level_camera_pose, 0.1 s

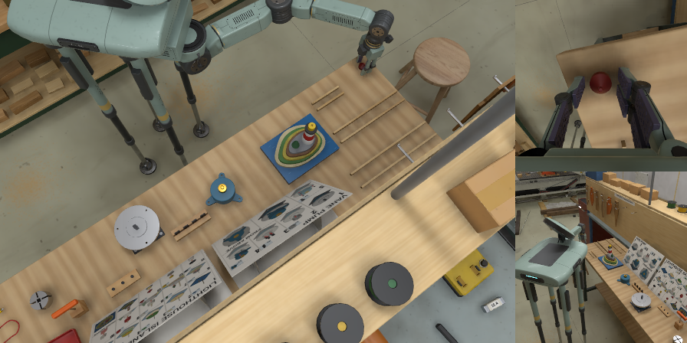R 432 1393 913, 1 100 1, 40 0 -91, 46. Base. Camera 1412, 1 95 32, 100 -1 0
R608848478501600501540500409046 B500500500

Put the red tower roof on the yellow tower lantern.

R608848478500600501540500408018
